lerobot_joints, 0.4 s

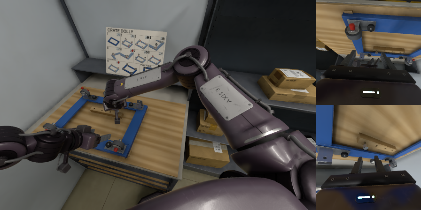R joints 100 2 -122 75 -45 -17 -16, 651 54 119, 61 13 -78, -5 99 12, 36. L joints 72 69 -79 132 -52 -21 105, 458 130 171, 48 -40 -78, 61 80 -3, 76. Torso joints 771. Base. Camera 131 -25 641, 63 -23 -74, -34 -94 0
{"right_j1.pos": 100.0, "right_j2.pos": 1.7, "right_j3.pos": -121.5, "right_j4.pos": 74.7, "right_j5.pos": -44.6, "right_j6.pos": -17.3, "right_j7.pos": -15.6, "right_grip.pos": 32, "left_j1.pos": 71.8, "left_j2.pos": 69.4, "left_j3.pos": -78.7, "left_j4.pos": 132.4, "left_j5.pos": -51.8, "left_j6.pos": -21.1, "left_j7.pos": 105.5, "left_grip.pos": 69, "t1.pos": 771.1, "forward.pos": 0.0, "left.pos": 0.0, "turn_left.pos": 0.0}

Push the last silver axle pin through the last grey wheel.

{"right_j1.pos": 97.9, "right_j2.pos": -4.7, "right_j3.pos": -125.1, "right_j4.pos": 70.3, "right_j5.pos": -47.1, "right_j6.pos": -25.2, "right_j7.pos": -14.8, "right_grip.pos": 32, "left_j1.pos": 71.9, "left_j2.pos": 69.2, "left_j3.pos": -78.7, "left_j4.pos": 132.4, "left_j5.pos": -51.9, "left_j6.pos": -21.2, "left_j7.pos": 105.6, "left_grip.pos": 69, "t1.pos": 771.2, "forward.pos": 0.0, "left.pos": 0.1, "turn_left.pos": 0.0}
